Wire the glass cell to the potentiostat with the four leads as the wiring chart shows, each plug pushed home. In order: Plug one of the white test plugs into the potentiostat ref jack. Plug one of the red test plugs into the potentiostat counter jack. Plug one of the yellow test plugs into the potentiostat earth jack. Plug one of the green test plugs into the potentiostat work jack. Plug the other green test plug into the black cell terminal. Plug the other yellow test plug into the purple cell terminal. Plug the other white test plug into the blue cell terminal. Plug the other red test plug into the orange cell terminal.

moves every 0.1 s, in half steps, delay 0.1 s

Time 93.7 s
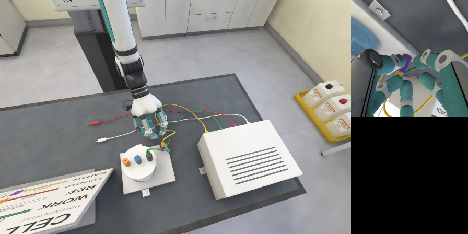C559 R492637318535573441593479529030t500476647i523492647m514519646r485516645l478496646e458492373

R484488524r501506501l497495501
R483482529l499497501
R479476534l500498501
R477474535
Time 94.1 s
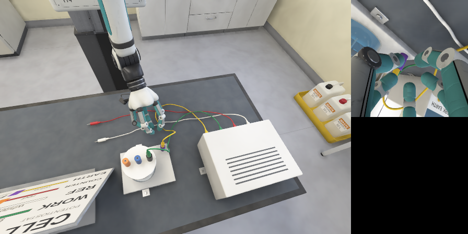C559 R488633324535573441593479529033t500475647i524492647m515520647r486520646l476492647e457487376

R484484524
hold
hold
hold
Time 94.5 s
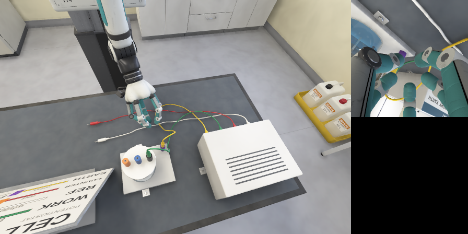C559 R487632326535573441593479529033t500475647i524492647m515520647r486520646l476492647e456485377

hold
R494480501503492505500
R487460499507482515500
R474452493510470524500
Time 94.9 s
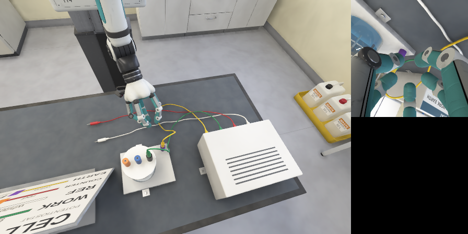C559 R486628326534576445592483534033t500475647i524492647m515520647r486520646l476492647e453480380

R464454487514462534500
R450460480514458545500
R442466479514454553500
R442478479514458553500
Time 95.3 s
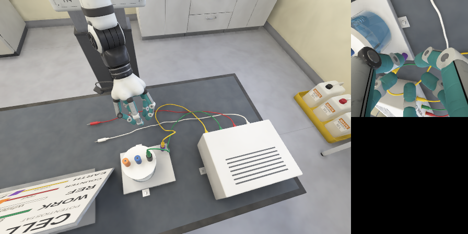C559 R474619322519592465576510565033t500475647i524492647m515520647r486520646l476492647e443471385

R444488478510466550500
R441496478511468552500
R436506476513466558500
R434518478514464564500
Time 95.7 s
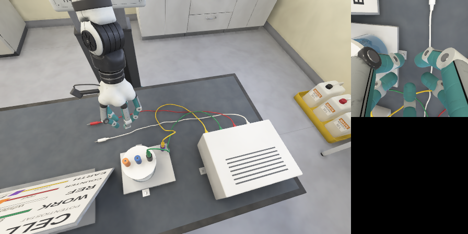C559 R460620317487596474547529583034t500475647i524492647m515520647r486520646l476492647e444473383

R434528478515466566500
R440538479517468565500
R446546485518470562500
R456550490516474556500
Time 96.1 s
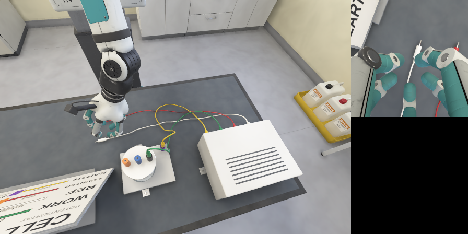C559 R446628312449583478510531594034t500475647i524492647m515520647r486520646l476492647e452486374

R468550494515478547500
R479546497513482536500
R488540500510486524500
R495528503507492515500
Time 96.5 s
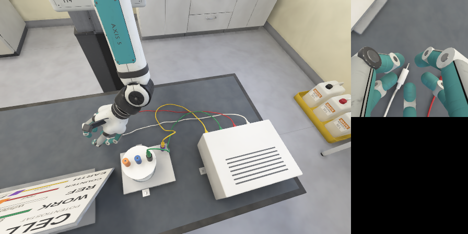C559 R442637311433571478492523597034t500475647i524492647m515520647r486520646l476492647e459502367

R497512502
R497502502
hold
hold
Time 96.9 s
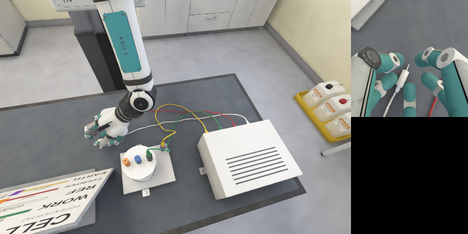C559 R442638311432570478491522597034t500475647i524492647m515520647r486520646l476492647e460504367

R494512509498498501500
R491526515
R494524513500498500500
R497516507500498500500
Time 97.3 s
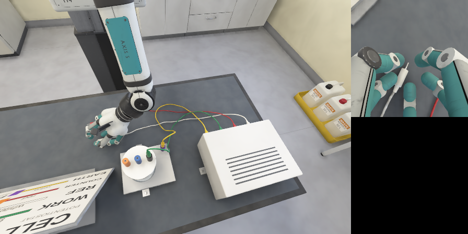C559 R441642313432569477490523597034t500475647i524492647m515520647r486520646l476492647e461507366

R498512501
R498510501t500502500i498501500m499499500r500499501l503501500
R498506501t500506500i495502500m497496500r502496501l506502500
R498504501r504493500
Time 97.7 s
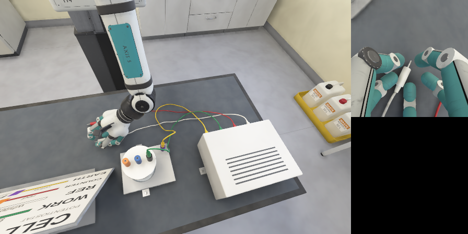C559 R441645313432569476489523597028t500479647i521493647m513518647r487518647l479493647e461509366

R497506502t500506500i495502500m497496500r503495500l506502500
R497506502t500505500i495502500m497496500r503495500l505502500
R496504500i495502500m497496500
R496504500t500504498i495501498m497496498r501495498l504504498
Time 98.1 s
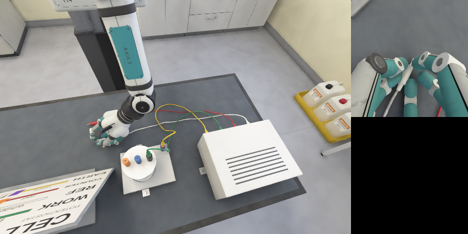C559 R441646313432569476489523597017t500485647i516495647m510514647r493515647l485492647e461510365

R497504502t500501500i498500500m498498500r499497500l501503500
Ri499500500r498497500l500504500
Rl499505500
Rr496496500
Rl499506500
R497500502r495496500l499507500
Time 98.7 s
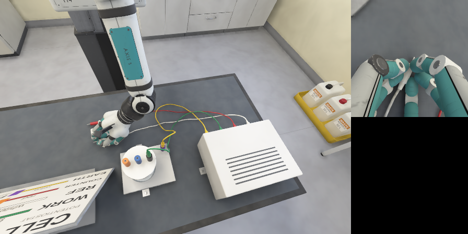C559 R441646313432569476489523597014t500485647i514495647m509512647r494514647l487492647e461510365

R497496502r495495500
R497492502r494495500l498508499
R497488502r495494499
R498482501l501508498
R498474501r498492498
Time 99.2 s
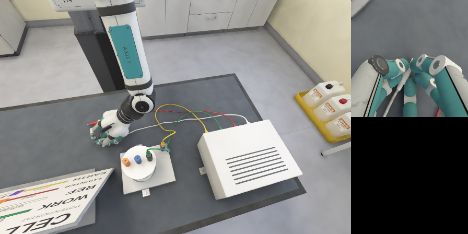C559 R441644313432569476489523597016t500485647i514495647m509512647r489515648l482494648e461508366

R498468501r499492497l504508497
R498466501r499491497
R497470502r500491496l505508496
R497480499r500490496l506509496
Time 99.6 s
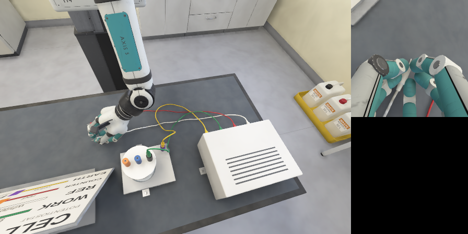C559 R441638313432569476489523597016t500485647i514495647m509512647r489515648l482494648e460502368

Rl506509496
Rr500489496l507509496
Rr500489495l507509495
R498496501499502498500r500488495
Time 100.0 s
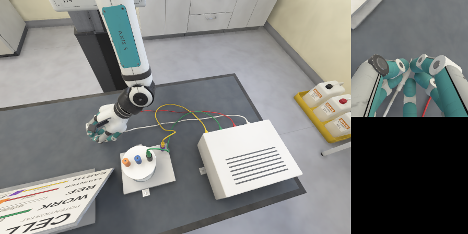C559 R441636313432569476489523597016t500485647i514495647m509512647r490515648l484494648e460502368

R506480499494508490500l507510495
R514464492489514479500r500488495l507510495
R522452486484520467500l507511495
R529446479480526461500r500487495
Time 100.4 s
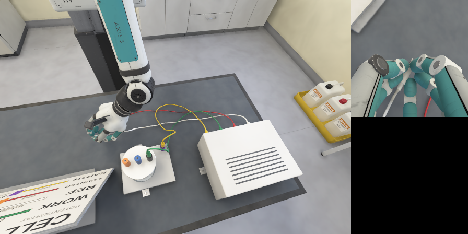C559 R444631312438575477500529596015t500485647i514495647m509512647r491514647l485494647e456493371

R536440475479530454500l507511495
R541438475478532453500r499486494l507511495
R542436473476534451500l507512495
R544436472477534448500r499486494l508512495
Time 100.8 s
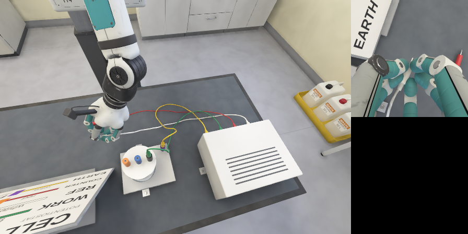C559 R455617305465590474538539584015t500485647i514495647m509512647r492514647l485494647e448480378

R544436472476534447500
R546436471475534445500r498485494l508513494
R549440472475534440500
R549446472476536439500
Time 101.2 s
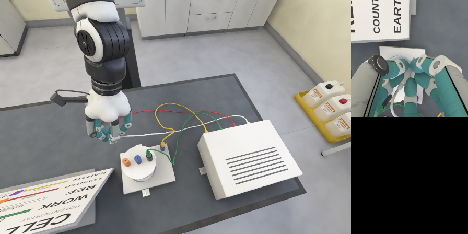C559 R465605299492593464569531565015t500485647i514495647m509512647r492514647l486494647e441470386

R537464479481528451500r498484494
R521486489488518465500
R517496494491516470500r497484493l507514493
R517496494490516473500r497483493
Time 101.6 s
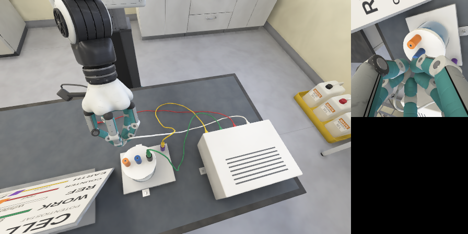C559 R474598295515586452588511547015t500485647i514495647m509512647r492514647l486494647e438468388

R515500493490516473500
R513518494492518465500
R512534497494518461500l507515493
R509540499497514469500r496482493
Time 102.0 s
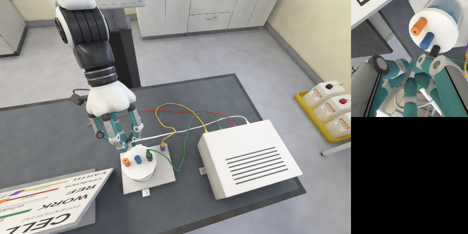C559 R478601293528578444594491534014t500485647i514495647m509512647r492514647l486494647e438471384

R503534501499510479500
R498518501
R498504501l508516493
hold
